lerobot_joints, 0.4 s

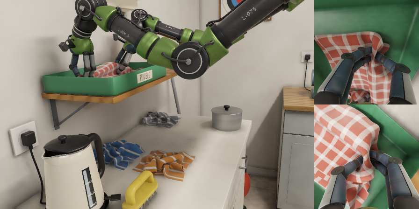R joints -17 52 60 -134 102 -120, 752 89 351, 43 34 -84, 73 -68 10, 3, tips 0 -10 143, 12 11 145, -12 9 146. L joints 8 45 80 9 -86 168, 739 300 350, -1 0 -100, 99 -11 -2, 1, tips 0 25 143, 12 7 143, -12 7 143. Torso joints 810. Base. Camera 136 955 482, 44 -86 -26, -89 -44 -5
{"right_j1.pos": -16.6, "right_j2.pos": 52.2, "right_j3.pos": 60.1, "right_j4.pos": -133.7, "right_j5.pos": 102.0, "right_j6.pos": -119.9, "right_grip.pos": 2, "right_thumb_x.pos": 0.0, "right_thumb_y.pos": -10.3, "right_thumb_z.pos": 143.4, "right_index_x.pos": 11.5, "right_index_y.pos": 10.6, "right_index_z.pos": 145.4, "right_middle_x.pos": -11.5, "right_middle_y.pos": 8.5, "right_middle_z.pos": 145.7, "left_j1.pos": 8.3, "left_j2.pos": 44.7, "left_j3.pos": 80.1, "left_j4.pos": 9.2, "left_j5.pos": -86.4, "left_j6.pos": 167.8, "left_grip.pos": 0, "left_thumb_x.pos": 0.0, "left_thumb_y.pos": 24.7, "left_thumb_z.pos": 143.0, "left_index_x.pos": 11.5, "left_index_y.pos": 6.8, "left_index_z.pos": 143.4, "left_middle_x.pos": -11.5, "left_middle_y.pos": 7.4, "left_middle_z.pos": 142.7, "t1.pos": 810.1, "forward.pos": 0.0, "left.pos": 0.0, "turn_left.pos": 0.0}

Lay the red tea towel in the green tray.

{"right_j1.pos": -16.2, "right_j2.pos": 52.5, "right_j3.pos": 59.1, "right_j4.pos": -133.7, "right_j5.pos": 101.8, "right_j6.pos": -120.5, "right_grip.pos": 0, "right_thumb_x.pos": 0.0, "right_thumb_y.pos": -12.3, "right_thumb_z.pos": 142.4, "right_index_x.pos": 11.5, "right_index_y.pos": 15.6, "right_index_z.pos": 145.4, "right_middle_x.pos": -11.5, "right_middle_y.pos": 13.5, "right_middle_z.pos": 145.7, "left_j1.pos": 8.2, "left_j2.pos": 45.8, "left_j3.pos": 77.4, "left_j4.pos": 9.1, "left_j5.pos": -85.1, "left_j6.pos": 167.7, "left_grip.pos": 0, "left_thumb_x.pos": 0.0, "left_thumb_y.pos": 21.7, "left_thumb_z.pos": 143.0, "left_index_x.pos": 11.5, "left_index_y.pos": -8.3, "left_index_z.pos": 146.5, "left_middle_x.pos": -11.5, "left_middle_y.pos": -8.6, "left_middle_z.pos": 146.6, "t1.pos": 809.7, "forward.pos": -0.1, "left.pos": -0.1, "turn_left.pos": 0.0}
